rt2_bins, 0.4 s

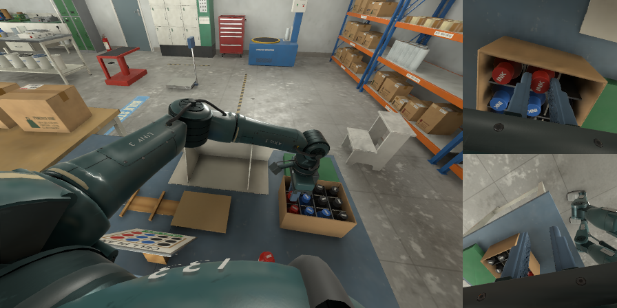R 331 -350 325, 0 0 -100, -100 0 0, 27. L 486 -29 104, 0 -1 -100, 97 26 -1, 23. Base. Head 23 43. Camera 106 32 586, 67 28 -68, 39 -92 0

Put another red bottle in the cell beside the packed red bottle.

0 128 128 128 128 128 128 193 128 128 121 128 128 128 209 128 128 128 128 128
